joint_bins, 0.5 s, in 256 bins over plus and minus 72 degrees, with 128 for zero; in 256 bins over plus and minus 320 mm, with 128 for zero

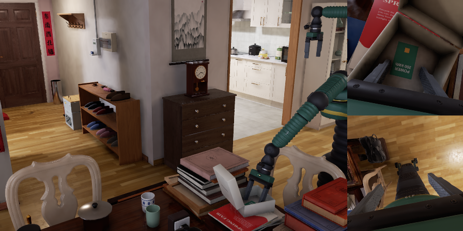R joints -56 5 -28 85 3 91 28, 381 -9 1517, 0 0 -100, 0 -100 0, 110. L joints 107 94 32 63 -103 22 -105, 71 803 914, -2 44 -90, 100 6 0, 72. Torso joints 934. Base. Camera -878 1891 1781, 79 -53 -30, -56 -83 -1

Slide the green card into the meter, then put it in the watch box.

128 128 128 128 128 128 128 255 133 113 131 146 127 133 132 167 127 128 128 128
